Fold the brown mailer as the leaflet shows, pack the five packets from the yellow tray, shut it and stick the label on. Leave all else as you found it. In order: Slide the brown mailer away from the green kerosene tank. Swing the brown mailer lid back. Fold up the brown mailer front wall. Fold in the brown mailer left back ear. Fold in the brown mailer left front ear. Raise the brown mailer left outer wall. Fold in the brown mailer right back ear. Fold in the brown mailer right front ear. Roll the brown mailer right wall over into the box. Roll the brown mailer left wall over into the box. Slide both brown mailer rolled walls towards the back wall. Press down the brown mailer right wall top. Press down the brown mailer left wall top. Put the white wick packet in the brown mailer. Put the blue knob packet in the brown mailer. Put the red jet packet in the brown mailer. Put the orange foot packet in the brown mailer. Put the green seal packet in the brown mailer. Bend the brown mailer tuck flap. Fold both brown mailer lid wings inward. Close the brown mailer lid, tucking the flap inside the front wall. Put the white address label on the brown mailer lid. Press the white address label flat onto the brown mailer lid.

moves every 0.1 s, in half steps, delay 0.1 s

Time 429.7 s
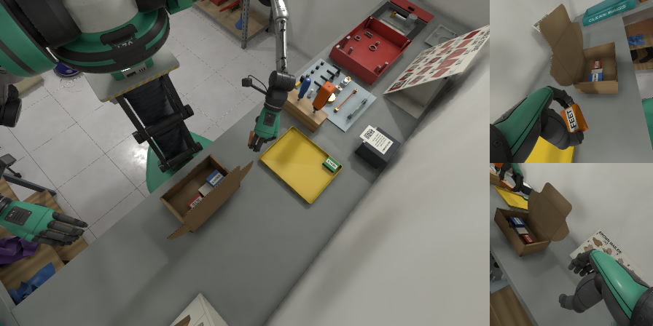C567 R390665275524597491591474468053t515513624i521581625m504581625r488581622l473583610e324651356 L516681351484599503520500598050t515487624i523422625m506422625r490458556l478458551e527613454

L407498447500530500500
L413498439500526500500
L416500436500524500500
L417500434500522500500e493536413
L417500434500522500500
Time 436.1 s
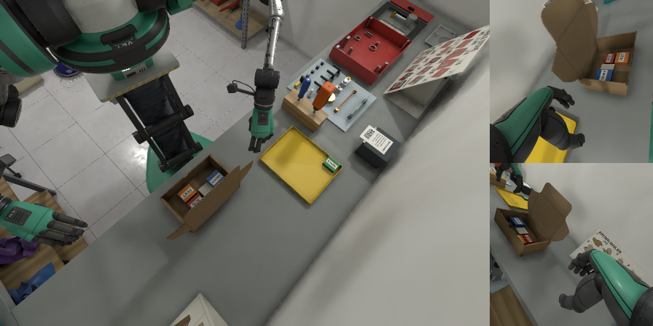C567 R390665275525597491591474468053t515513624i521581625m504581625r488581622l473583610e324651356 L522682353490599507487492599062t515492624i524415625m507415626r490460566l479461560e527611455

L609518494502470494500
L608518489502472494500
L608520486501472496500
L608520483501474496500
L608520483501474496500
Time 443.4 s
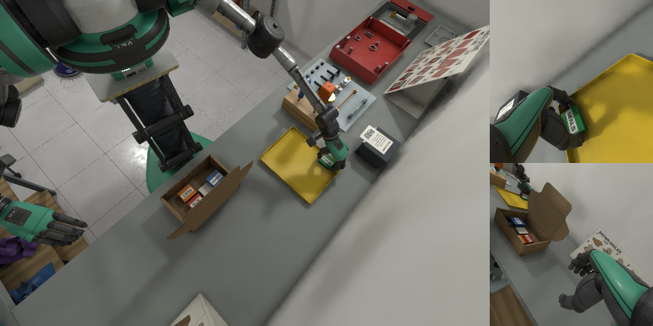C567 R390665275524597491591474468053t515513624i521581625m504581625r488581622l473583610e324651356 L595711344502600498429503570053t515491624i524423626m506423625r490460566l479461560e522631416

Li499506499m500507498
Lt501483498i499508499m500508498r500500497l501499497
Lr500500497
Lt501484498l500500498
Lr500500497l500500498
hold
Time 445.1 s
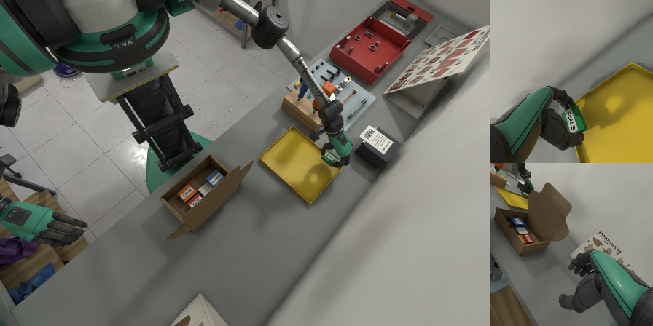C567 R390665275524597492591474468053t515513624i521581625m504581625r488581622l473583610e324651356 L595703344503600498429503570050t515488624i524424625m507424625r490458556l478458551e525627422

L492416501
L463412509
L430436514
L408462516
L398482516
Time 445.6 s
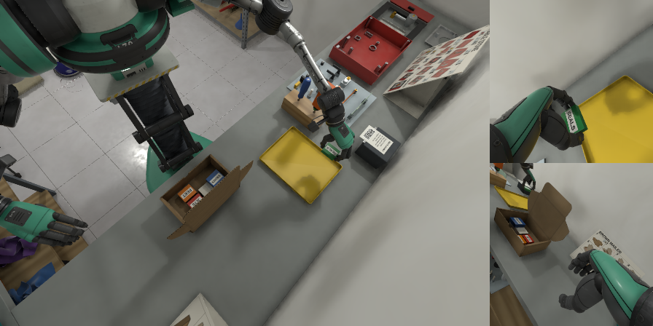C567 R390665275524597492591474468053t515513624i521581625m504581625r488581622l473583610e324651356 L588687345503600497429504570050t515488624i524424625m507424625r490458556l478458551e528621435

L394494518
L394494518
L394494515
L394492515e498482529
L392494517
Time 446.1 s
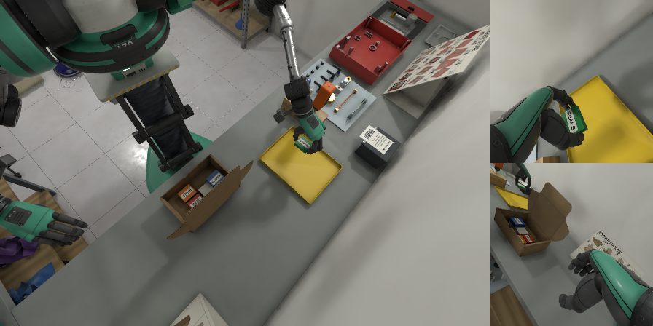C567 R390665275524597492591474468053t515513624i521581625m504581625r488581622l473583610e324651356 L561684349503600497429504570050t515488624i524424625m507424625r490458556l478458551e527617449

L394492518502498501500
L394494515
L393492512
L394494505
L394494495
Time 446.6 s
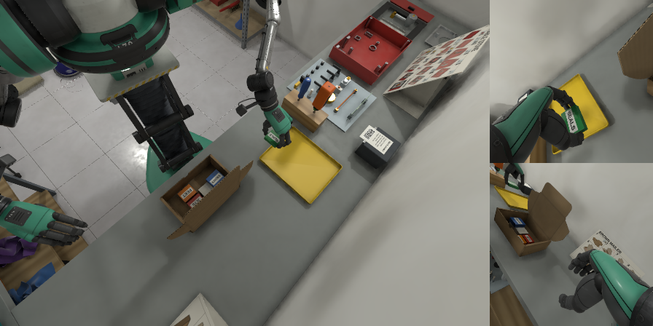C567 R390665275524597492591474468053t515513624i521581625m504581625r488581622l473583610e324651356 L533682353503600498428504569050t515488624i524424625m507424625r490458556l478458551e526615454

L398496478
L404498460e494556437
L412500443e489562417
L419500431e482564407
L424502425e474560401
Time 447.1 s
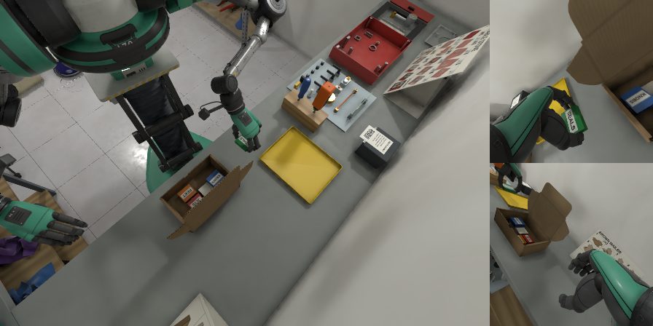C567 R390665275524597491591474468053t515513624i521581625m504581625r488581622l473583610e324651356 L507681345502600498428503569050t515488624i524424625m507424625r490458556l478458551e525628441

L427500422t502484498r500499500e468550398
L428500423
L430500421
L428502423
L430506424
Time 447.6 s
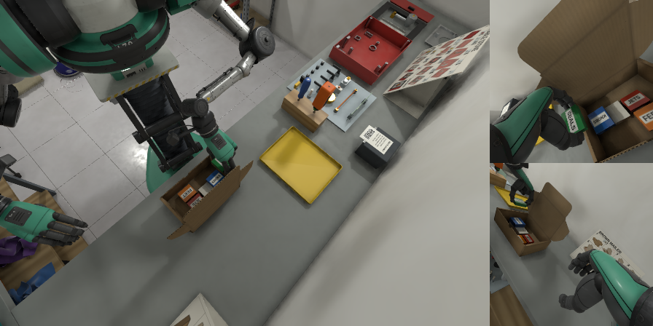C567 R390665275524597491591474468053t515513624i521581625m504581625r488581622l473583610e324651356 L487682325502600498428502569050t516488624i524424625m507424625r490457556l478458551e515641414

L442530438e455514434
L459550455
L480540477
hold
hold
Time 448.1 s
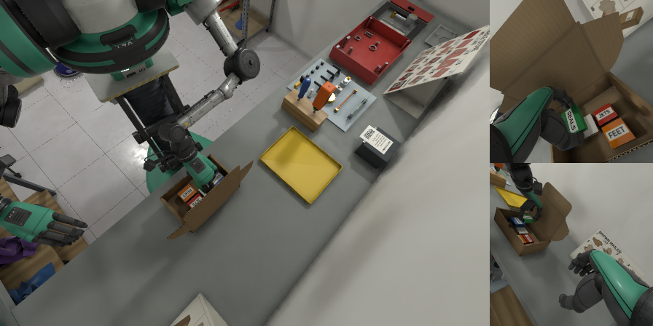C567 R390665275524597492591474468053t515513624i521581625m504581625r488581622l473583610e324651356 L474689310502600499428502570050t516488624i524424625m507424625r490457556l478458551e504645399

hold
hold
hold
L500518500
L502536501
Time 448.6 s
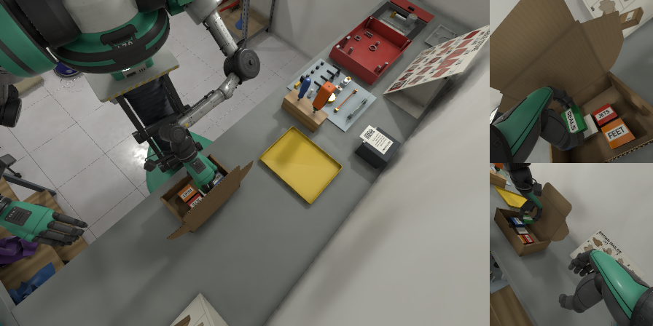C567 R390665275524597491591474468053t515513624i521581625m504581625r488581622l473583610e324651356 L474690311502600498428503570050t516488624i524424625m507424625r490457556l478458551e504645399

L502548501
L500552500
L499550502
L500542500
L500534500
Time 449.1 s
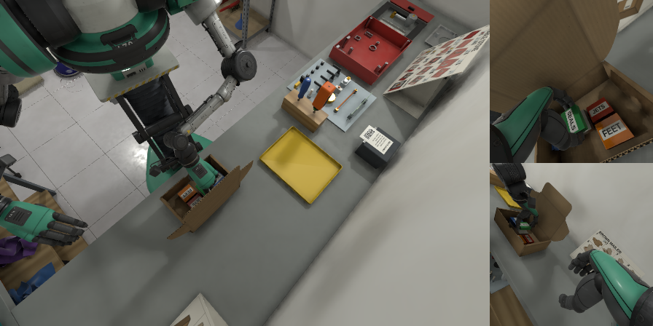C567 R390665275524597491591474468053t515513624i521581625m504581625r488581622l473583610e324651356 L474701311502600498428503570050t516488624i524424625m507424625r490457556l478458551e501648401

L500526500t500484499i500508499m499508499e497500500
L500514500
hold
hold
hold
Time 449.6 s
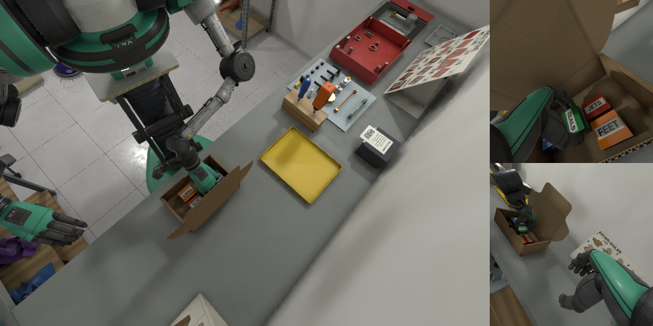C567 R390665275524597491591474468053t515513624i521581625m504581625r488581622l473583610e324651356 L474707311502600498428503570050t516489624i524424625m506424625r490457556l478458551e500648401

Lt500488499i500505500m500505499
Lt500496500i500502500m500502500
Lt500501500i500499500m500499500
Lt500501500i500499500m500499500
Lt500501500i500498500m500498500
Lt500502500i500498500m500498500
Lt500504500i500494500m500494500r500501501l500501501
Li500494500m500494500r500500503
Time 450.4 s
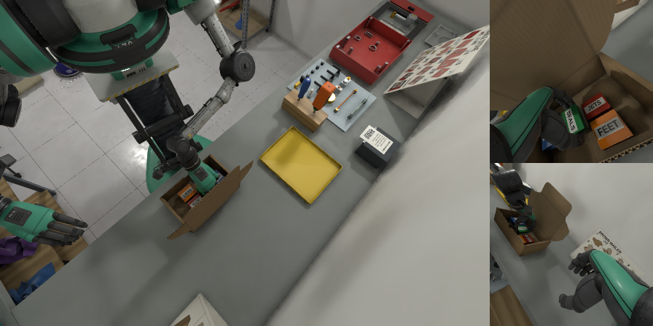C567 R390665275524597492591474468053t515513624i521581625m504581625r488581622l473583610e324651356 L474707311502600498428503570055t515491624i524421626m506421626r490457556l478458551e500649401

Lt499500500r500501504l501502505
Lt500498500r500503504l501501504
L500496500r500502506l501502504
L500482500t500498500l501501503
L500464500
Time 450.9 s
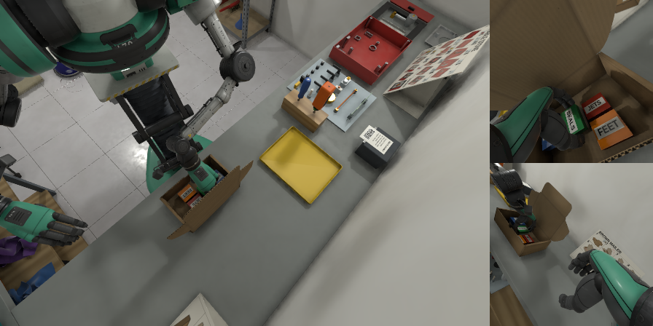C567 R390665275524597492591474468053t515513624i521581625m504581625r488581622l473583610e324651356 L474707311502600498428503570062t515492624i524415626m506416626r490460562l479461556e500649401

L500444500r500500502l500500502
L500428503
L502412504500502500500l500500501e522478492
L505408507498508499500l500500501e529472495
L517420521498524499500
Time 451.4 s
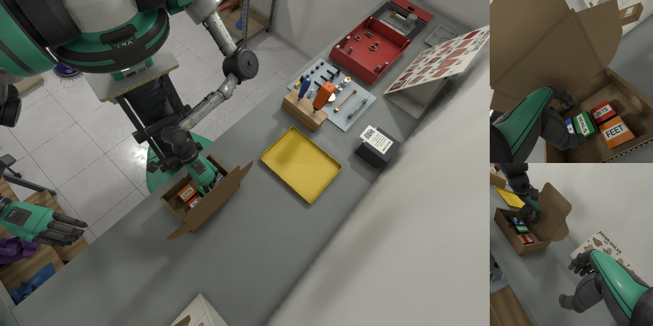C567 R390665275524597492591474468053t515513624i521581625m504581625r488581622l473583610e324651356 L474691311502600497428503570061t515491624i524415626m506416626r490460566l479461559e504645400

L529440538498540499500
L536460549497550498500
L537472553497556498500
L536476554497556498500
L534478550496552499500
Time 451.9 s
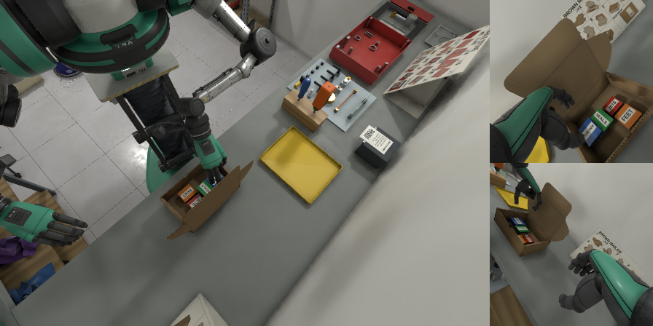C567 R390665275525597492591474468053t515513624i521581625m504581625r488581622l473583610e324651356 L481676320503600494458507590061t515491624i524415626m506416626r490460566l478461559e519636415

L522486530497534500500
hold
L500500500502502501500
hold
hold
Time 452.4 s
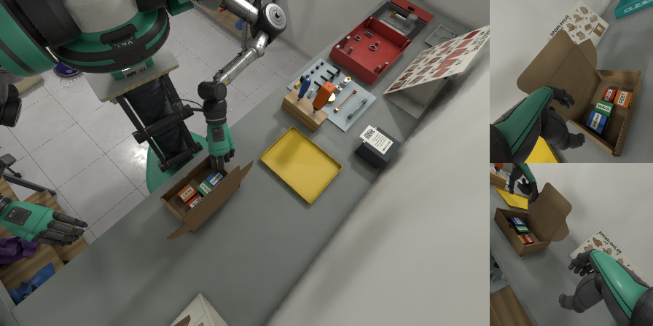C567 R390665275524597491591474468053t515513624i521581625m504581625r488581622l473583610e324651356 L486673327502600492482509598061t515491624i524415626m506416626r490460566l478461559e525629428

B500499501
B498495509
B494486523
B491477539
B489469551
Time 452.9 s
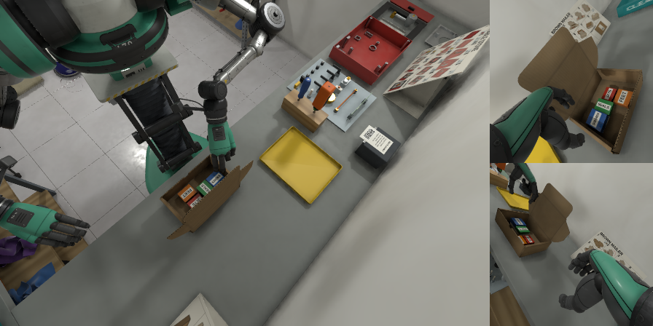C567 R393665274524597492592475471053t515513624i521581625m504581625r488581622l473583610e323651353 L486673329501600492478508597061t515491624i524415626m506416626r490460566l478461559e521629431

B487464559
B487463561
B488466557
B490472547
B492481533
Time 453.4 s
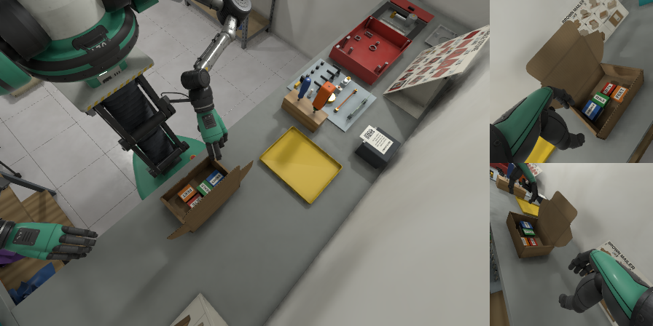C567 R399665266526597498596474490053t515513624i521581625m504581625r488581622l473583610e317651330 L480673339504600492459508591061t515491624i524415626m506416626r490460566l478461559e495629446

B496491517
hold
hold
hold
hold
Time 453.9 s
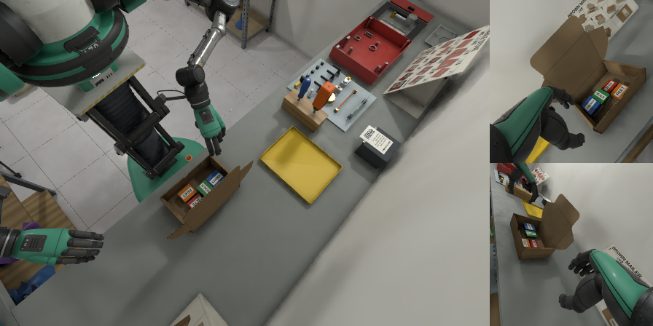C567 R403665264526597499597474496053t515513624i521581625m504581625r488581622l473583610e316651322 L479673342504600493454508588061t515491624i524415626m506416626r490460566l478461559e487629450

hold
Lt500501500i500498500
Lt500509500i499488498m500494499r500500503
Lt499524497i498475493m499480496r499494523l501502509
Lt499535490i498465487m499469492r496463547l498485537
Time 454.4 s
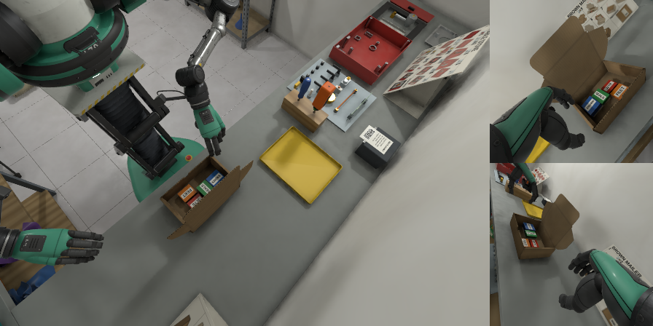C567 R403665264526597499596474496053t515513624i521581625m504581625r488581622l473583610e316651323 L479673342504600493454508588065t515493625i524412625m506414625r490460566l478461559e487629450

Lt499533484i498468484m498463485r495426540l493445543
Lt500523485i499479488m498476488r496423517l488418517
Lm499487491r501450496l492432491
Lt501506494m500494496r503482493l498467482
Lr502488493l502490491
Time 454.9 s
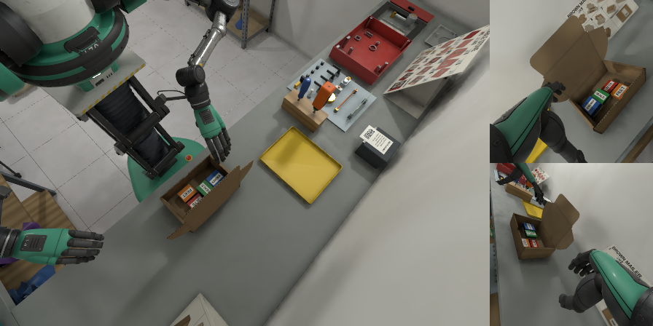C567 R403665264526597499596474496053t515513624i521581625m504581625r488581622l473583610e316651323 L479673342504600493454508588096t514535609i522371608m504373610r485381611l469387596e487629450

Rt500495500i500504500m500505500r500505500l500505500 Lm500498499l501494494
Rt500490500i500510500m500510500r500510500l500507499 Ll500496495
Rt500485500i500515500m500515500r500515500l500510497 Lr500498499
Rt500483500i500517500m500517500r500516500l500510496
Rt500482498i500516498m500518499r500517499l499516492
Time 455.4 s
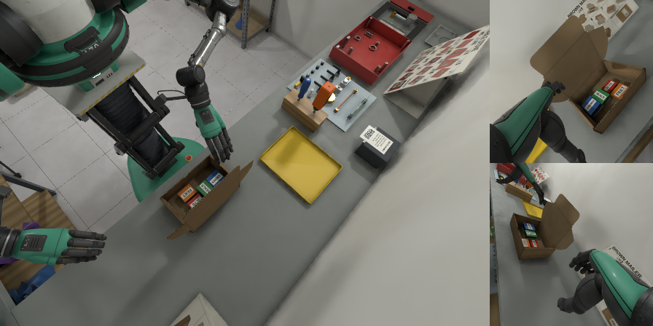C567 R403665264526597499597474496072t515504624i521591626m504590625r487591622l473589609e316651323 L479673342504600493454508588096t515536607i522370607m504370608r487369604l470377585e487629450

Rt500484495i500516494m500517496r500517496l499518490
Rt500485493i499515492m500517492r500518492l499517489
Rt501483490i499514491m500517489r500516490l498517487
Rt498482487i500517487m500514489r500515489l497516486
Rt499487490i500514489m500511491
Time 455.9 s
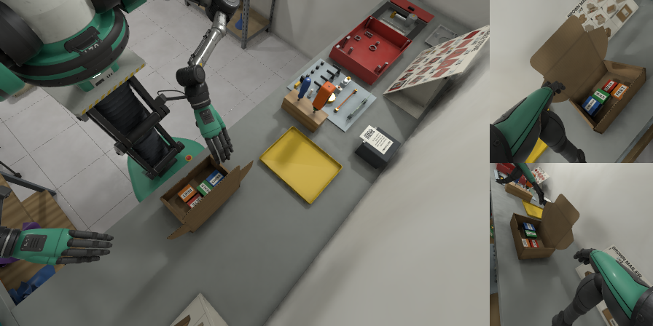C567 R403665264526597499597474496096t516477617i521616618m504618618r487618615l472613596e316651323 L479673342504600493454508588096t515536607i522370607m504370608r487369604l470377585e487629450

Rt500494494m500508494r500508493
Rt501498498i500501499m500502499r500502498l500502498 Li499502501m500501500r500501501l500500501
R509496505492488497500t500507506i500493506m500493506r500492506l502493507 L504488495496498505500t500494506i499507506m500506506r500506506l502506507
R524488511480466489500t500513510i500489510m500488510r500488510l502489511 L510470490490494513500t500488510i500513510m500512510r500512510l502511511
R534484514472452483500i500489509m500488509r500488509l501489510 L517458485485492516500i500512510m500512510r500512510
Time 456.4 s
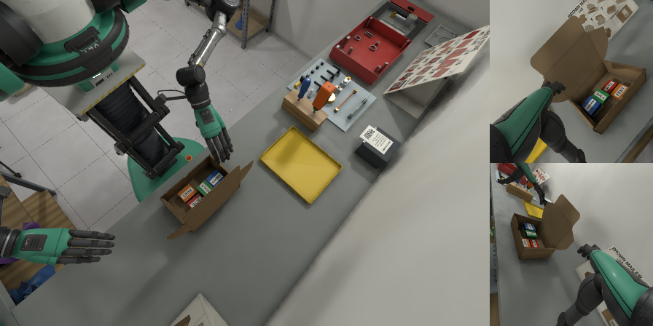C567 R404665265527596498596473500096t515466609i521627609m504627611r487627607l471621588e316651322 L479672341503600492453508588096t515535608i521373609m504371610r487371606l470378587e487629450

R537482514471450482500t500508505i500487508m500488508r500488508l500489509 L518456484485492516500t500491506i500513509m500513509r500513509l501511509
R537484514471450482500t500504502i500486508m500488507r500488507l500490507 L516456482485492516500t500495503i500513508m500513508r500513508l500511508
R536484513472450483500t500503502i500488507m500488506r500488505l500488507 L516454482484492518500t500496502i500515507m500513506r500513506l500512507
R536484513472450483500t500503502i500489505m500488503r500488502 L515456484484492518500t500496502i500515504m500513503r500513503l500511506
R536482513470448484500t500506503i500488502m500489501r500489501l500493503 L517456485485492516500t500495503i500512502m500512501r500512501
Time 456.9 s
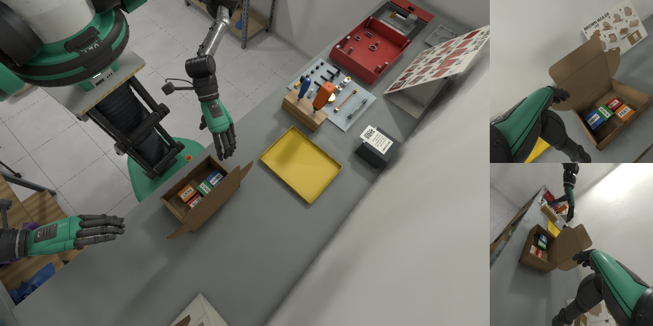C567 R414661268544589490581466549096t515479619i521608623m504608624r487607621l472602604e321651315 L483661336489597478445513583096t515521618i521393624m504392625r487391621l472397603e488626452

R537484514470448484500t500508504i500488501m500488500r500488500l500492503 L516456482485492516500t500492504i500510500m500512500r500512500l500502501
R536484513471450482500t500512504i500491499m500488500r500488500l500491503 L516456482485492519500t500491504i500510499m500512500r500512500l500502501
R537484511472450483500t500512503i500491499m500488500r500488500l500490502 L515458484485492519500t500488503i500510500m500512500r500512500l500506502
R537484511472450483500t500510502i500490500m500488500r500488500l500492501 L515458484484492518500t500489502i500511500m500512500r500512500l500511503
R537484511471450482500t500510500i500488500m500489500r500495500l500495500 L515456484484492518500t500491501i500512500m500512500r500512500l500508502e503492500
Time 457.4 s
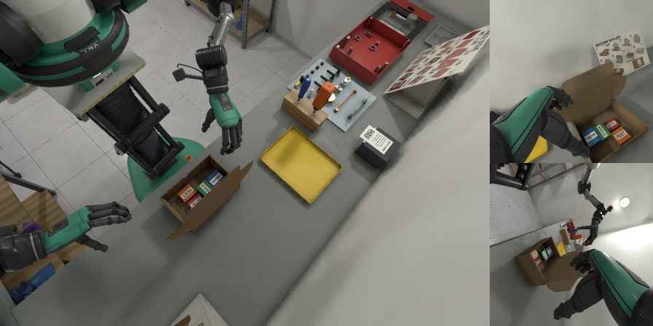C567 R424656271561579492543476587081t515493624i521590625m504589625r487588621l472587609e329649304 L487649332476590464437514576083t515510624i521413625m504411625r487411621l472405607e488625452

R537484511471450482500t500511500i500495500m500495500r500495500l500496500 L515458484485492516500t500490500i500511500m500512500r500511500l500510501e504492498
R547488502474452485500t500510500i500495500m500496500r500496500 L522462472486492514500t500489500i500505500m500505500r500505500l500511500
R561494484477458487500t500511500 L529470454486494514500t500489500i500503500m500504500r500504500l500505500
R574504464482472491500t500501500i500499500m500499500 L539484434491496511500t500489500l500504500
R582514445t500511499i500493499m500497499 L546502419t500489500l500502500
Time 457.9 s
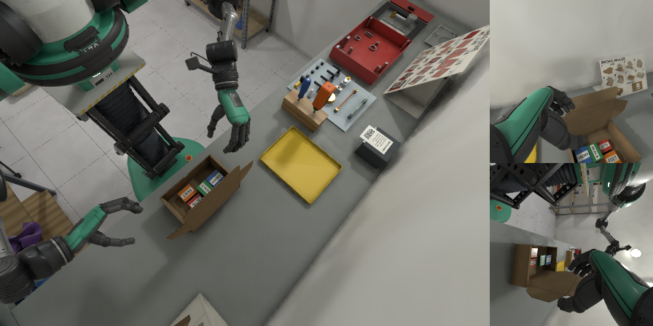C567 R437653272573568504499496600055t515508625i521579625m504578625r488579622l473581609e344645293 L492638324466580450430514570053t515493625i521426626m504425625r487424622l472422609e489625448

R563514453498498499500t500502500i501500500m501500500 L535508433t500499500i500501500
R529506477t500505500i500501500 L516506467t500496499i500504499m500502499
Rm500501500 Lt500497500i501500500m499500500
Ri500501500 Li500501500m500501500
Lt500491499i500502500m500501500
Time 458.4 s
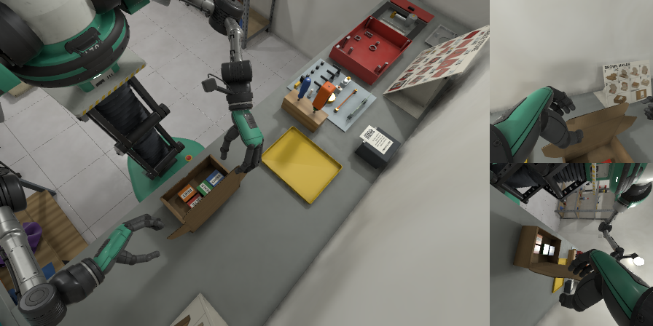C567 R449655264574567506493499600048t515515625i521578625m504578625r488578622l473580609e358641288 L499639311465578449429513569040t515483624i521429625m504428625r487426622l472424609e490627435

Lt500498500i499500500m501500500
R502502497 Li500498500m500499500
R502502497 L504502498
R503500500
hold
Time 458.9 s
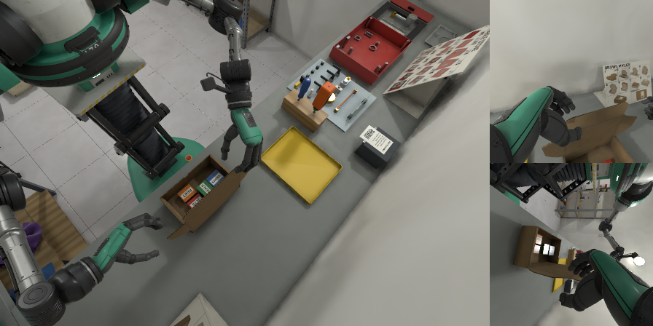C567 R449655264574567505493500600047t515515625i521578625m504577625r488578622l473580609e358641288 L499639311465578449429514569038t515480624i521427625m504427625r487426622l472424609e490627435

hold
hold
L495512491
L488526483
L485534478
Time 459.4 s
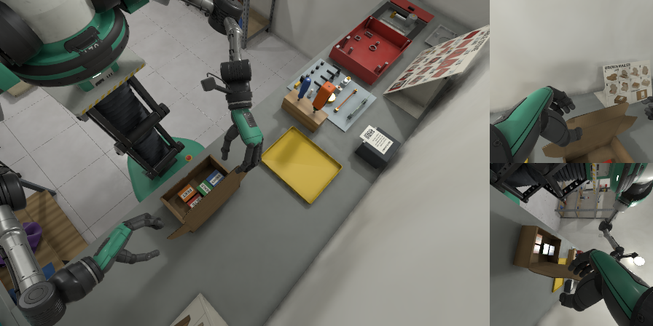C567 R450655264574567505493500600047t515515625i521578625m504577625r488578622l473580609e358641288 L499640311465578449429514569038t515480624i521427625m504427625r487426622l472424609e490627435

L485534478
L485534478
L485530480
L492518488
L497506495
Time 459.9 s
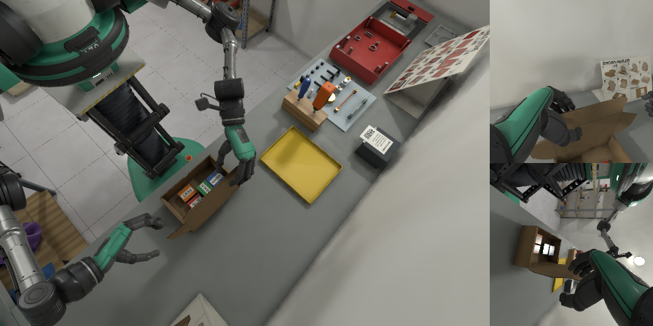C567 R450655264574567505493500600047t515515625i521578625m504577625r488578622l473580609e358641288 L495649305465578449429514569038t515480624i521427625m504427625r487426622l472424609e488631430

hold
hold
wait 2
L499498502
hold
L499498502
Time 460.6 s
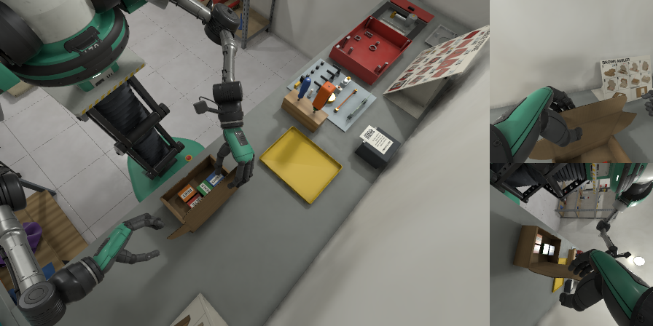C567 R450655264574567505493500600047t515515625i521578625m504577625r488578622l473580609e358641288 L494650304465578449429514569038t515480624i521427625m504427625r487426622l472424609e487632429

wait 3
Lt500495500i500505500m500505500r500505500l501505500
hold
L499500502t500495500i500505500m500505500r500505500l500505500
Lt500496500i500505500m500505500r500505500l500505500
Lt499496500i500505500m500505500r500505500l500505500
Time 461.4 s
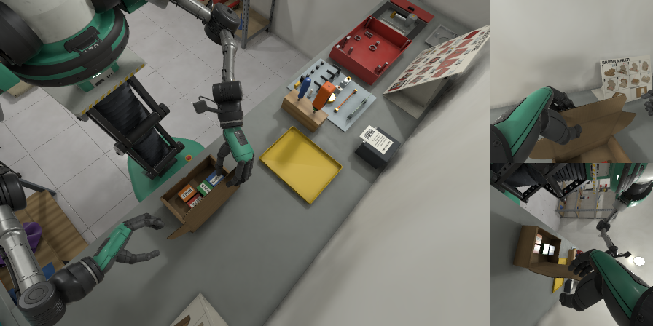C567 R450655264574567505493500600047t515515625i521578625m504577625r488578622l473580609e358641288 L494650305465578449429514569028t516475624i521432625m504432625r487431622l472429609e487632430

Lt499496500i500505500m500505500r500505500l500505500
Lt500496500i500505500m500505500r500505500l500505500
Lt500496500i500505500m500505500r500505500l500505500
Lt500496500i500505500m500505500r500505500l500505500
Lt500495500i500505500m500505500r500505500l500505500
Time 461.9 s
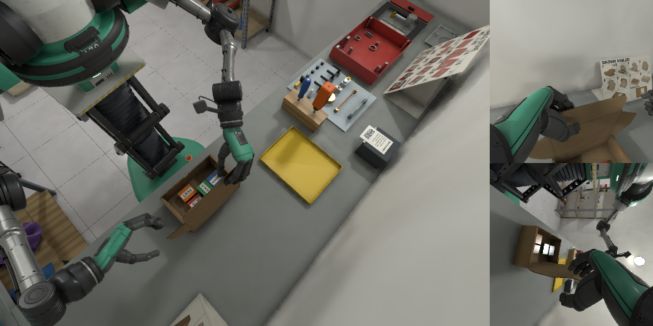C567 R450655264574567505493500600047t515515625i521578625m504577625r488578622l473580609e358641288 L494650305465578449429514569014t515469624i521440626m504440625r487439622l472437609e487632430

Lt500495500i500506500m500505500r500505500l500505500
Lt500495500i500506500m500505500r500505500l500505500
Lt500495500i500506500m500505500r500505500l500505500
Lt500495500m500504500r500504500l500504500
Lt500498500i500503499m500501500r500505500l500504500
